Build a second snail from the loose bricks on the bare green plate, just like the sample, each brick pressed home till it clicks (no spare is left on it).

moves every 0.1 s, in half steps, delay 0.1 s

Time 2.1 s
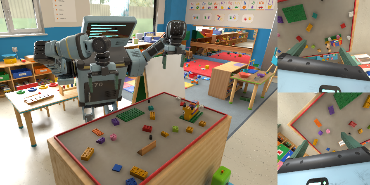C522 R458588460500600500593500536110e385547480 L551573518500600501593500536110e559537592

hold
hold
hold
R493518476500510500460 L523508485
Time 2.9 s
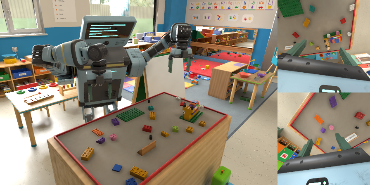C522 R454597449500600500598500522068e384551477 L561578511499600501593500536110e559538587

R477572427500528500500 L560560460
R478574429500528500500 L540554473498500498500
R478574429498528500500e507536488 L519544485
R480576431498528500500 L506524496
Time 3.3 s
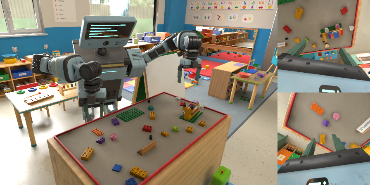C522 R450613433500600501600500500054e383560473 L572590503500600501593500536110e561543579

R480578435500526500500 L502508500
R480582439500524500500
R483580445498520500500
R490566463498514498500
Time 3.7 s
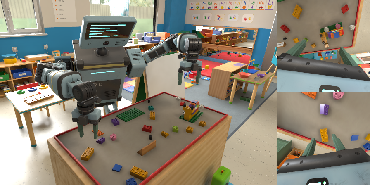C522 R445630420499600501598501481054e387571471 L573592503500600500593500536110e562545579

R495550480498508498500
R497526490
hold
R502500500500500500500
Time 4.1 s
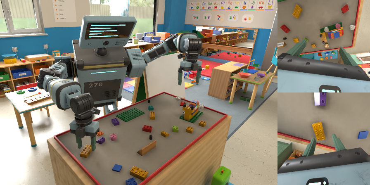C522 R444639415500600500597500476054e389577470 L573592503500600500593500536110e562545579

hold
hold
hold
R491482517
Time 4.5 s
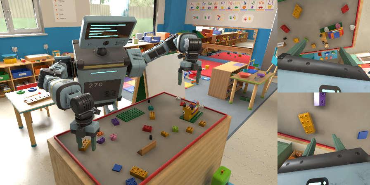C522 R444639415500600500597500476054e390578470 L573592503500600500593500536110e562545579

R482466533
R471476552
R468500564500502500500e430472500
R473520550
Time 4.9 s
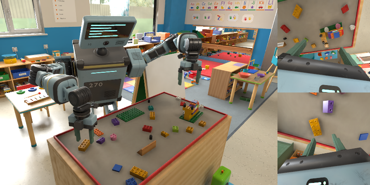C522 R440635424500600499597500476054e380573470 L573592503500600500593500536110e562545579

R486526527
R495522512502500502500
hold
R500500500
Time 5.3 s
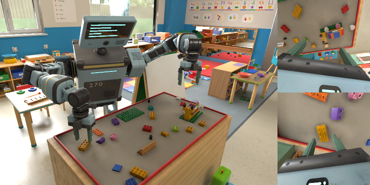C522 R437639430500600500597500475054e372571470 L573592503500600500593500536110e562544579

hold
R498502500
R498518502
R496534504
R498540504
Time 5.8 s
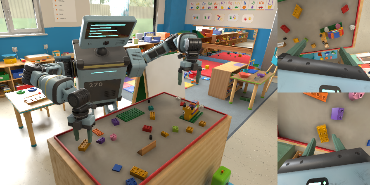C522 R437641430500600500597500475054e372572470 L573592503500600500593500536110e562544579

R500534502
R500520500
hold
hold
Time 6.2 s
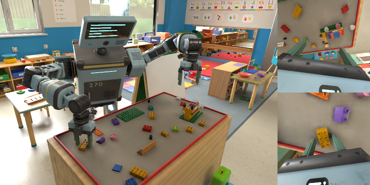C522 R436648430499600500597501475054e372576469 L573592503500600500593500536110e562544579

R500500500500500500460
R500500500500500500460
R500500500500500500460
R500500500500500500465
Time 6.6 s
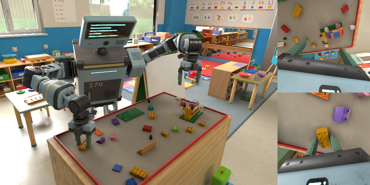C522 R436648430499600500597501475034e372576469 L573592503500600500593500536110e562544579

hold
hold
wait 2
R509472513500502500500
R520448531500506500500
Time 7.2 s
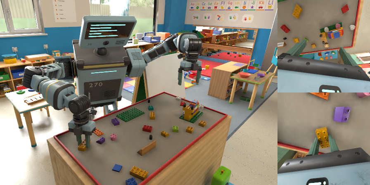C522 R436647430499600500597501475030e372576469 L573592503500600500593500536110e562544579

R535446554500510500500
R547462573500514500500e518464507
R553472581500516500500e523464509
R555480583500518500500e529470508
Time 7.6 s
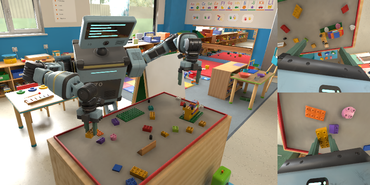C522 R445637443500600500594500467030e374569470 L573592503500600500593500536110e562545579

R555486583500518500500
R553490585502518500500
R555492585502518498500
R555496585500518498500
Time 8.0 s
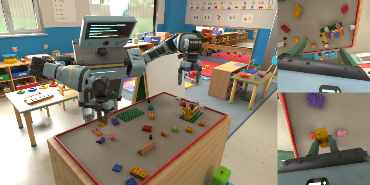C522 R457634461500600500589500454030e381563472 L573592503500600500593500536110e562545579

R555500585500518500500e555480515
R555502585500518500500
R555504585502518500500
R555508585502516500500
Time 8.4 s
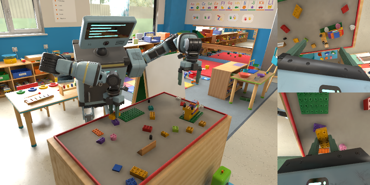C522 R469634480500600499582500443030e393559475 L573592503500600500593500536110e562545579

R555512585500516500500
R555516583500518500500
R551522577500516498500e566498530
R542528567500514498500
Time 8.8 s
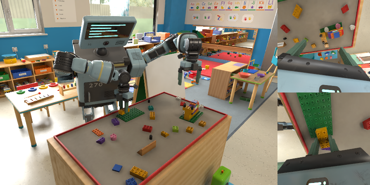C522 R481637498499600500574500433030e408559480 L573592503500600500593500536110e562545579

R529528546500510500500
R515526523502506500500
R506516508
hold
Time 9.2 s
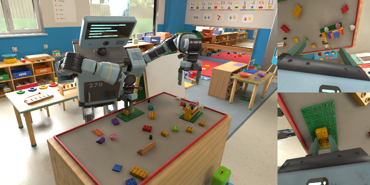C522 R486643507500600500569500428030e417561485 L573592503500600500593500536110e562545579

hold
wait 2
R498504496
R496510494
R498510496
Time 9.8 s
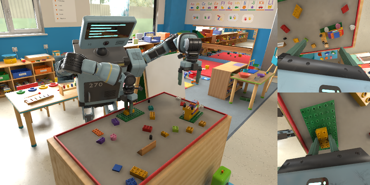C522 R486643507500600500569500428030e417561484 L573592503500600500593500536110e562545579

R500506498
R500506500
R500508500
R500512500
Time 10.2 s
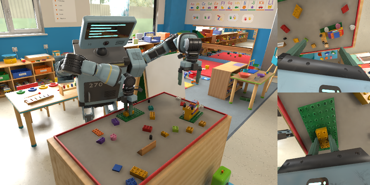C522 R486645506500600500569500428030e417562484 L573592503500600500593500536110e562545579

R500518500
R500526500
R500532500
R500528500
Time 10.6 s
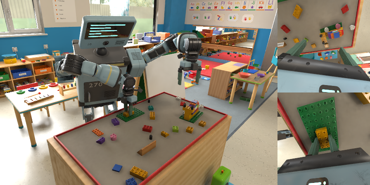C522 R486646506500600500569500428030e417563484 L573592503500600500593500536110e562545579

hold
hold
R500516500
R500504500500500500512
R500502500
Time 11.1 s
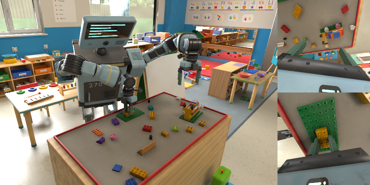C522 R486646506500600500569500428030e417563484 L573592503500600500593500536110e562545579

hold
hold
R498492500
R492464495
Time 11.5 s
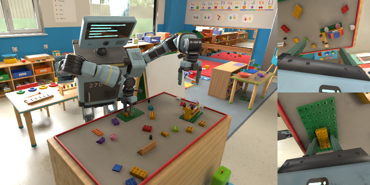C522 R486646506500600500569500428042e417563484 L573592503500600500593500536110e562545579

R479436487
R452434475e441458488
R430446462e421460481
R415456455e406468478
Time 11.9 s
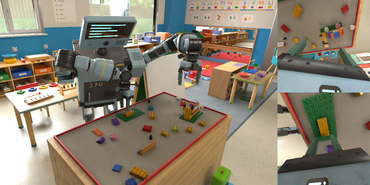C522 R478634502501600500569500428042e410557482 L573592503500600500593500536110e562545579

R413462451e403478480
R411468451e401486484
R411470451e401490490
R411470451e402492496
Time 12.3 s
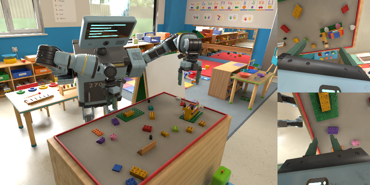C522 R459626492501600500569500428042e389551478 L573592503500600500593500536110e562545579

R411472451e400498500
R409474452e402502506
R409476450e404508510
R411476451e406522510
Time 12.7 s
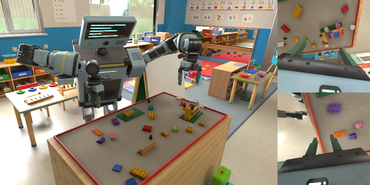C522 R440620481501600500569500428042e366551478 L573592503500600500593500536110e562545579

R411476450e408536510
R409478450e413532517
R409480450e419534521
R411482451498500502500e427540521
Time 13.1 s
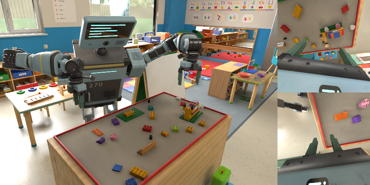C522 R420615470501600501569500428042e345557481 L573592503500600500593500536110e562545579

R415484453
R431490462
R452494475
R475498488
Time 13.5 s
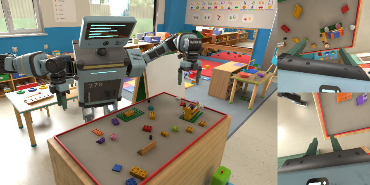C522 R403612461501600500569500428042e331564485 L573592503500600500593500536110e562545579

hold
hold
R502500500
hold
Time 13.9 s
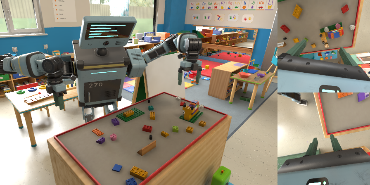C522 R401612460500600500569500428042e329565486 L573592503500600500593500536110e562545579

L500500502
L504498504
L511496509498496500500
L515494515498494500500
L517492519498494498500
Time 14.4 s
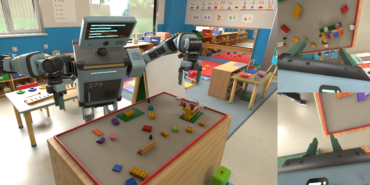C522 R401612460500600500569500428042e329565486 L574592504500600500593500537110e562545580

L522490525498494498500
L526490530498492500500e504496530
L530488534496490500500e502492534
L532488538496488500500e505498540
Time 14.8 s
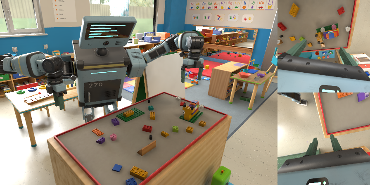C522 R401612460500600500569500428042e329565486 L578590509501600498591500542110e563545585

L533492542496488500500e509506544
L535494546494486500500e509508548
L535496550494486502500e507510550
L533498554494486502500e507514552
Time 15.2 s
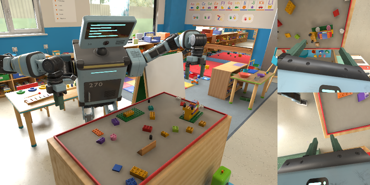C522 R401612460500600500569500428042e329565486 L586588518501600494586502550110e565545595

L531502554494486504500e507518554
L529508554494486506500e509524554
L527514552494486506500e509530552
L523520551493486508500e509534550
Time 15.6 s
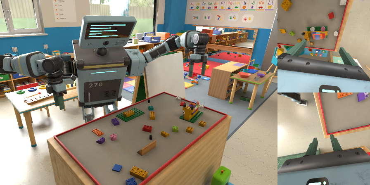C522 R401612460500600500569500428042e329565486 L593589531498599488579509560110e567551609

L517524547493488510500e509540548
L513530541493490510500e509544546
L506536534493492512500e508548540
L500540526491494513500e510554533
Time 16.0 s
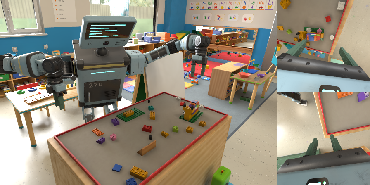C522 R401612460500600500569500428042e329565486 L596594540492598483574517565110e569558617

L493544516491496515500e510558527
L486544505491498515500e511562517
L480544495493502514500e509562511
L473544486493504514500e512562497
